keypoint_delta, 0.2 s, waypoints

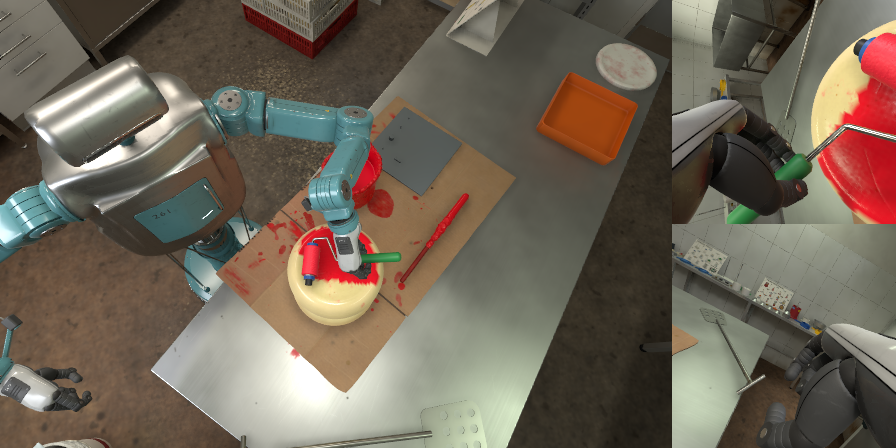R -483 851 -37, 43 90 1, 72 -34 -61, 17, tips 17 24 107, 17 70 108, 6 44 74. L 95 843 238, 50 86 11, 2 -14 99, 15, tips 16 -30 124, 21 -60 125, 4 -60 126. Base. Camera 1160, 3 93 36, 100 -4 0

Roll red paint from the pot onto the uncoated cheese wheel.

R500500500497501503503498497t500500500i500499500m500500500 L463498502499502487499498515t501479492i499514495m500507497 B500500500
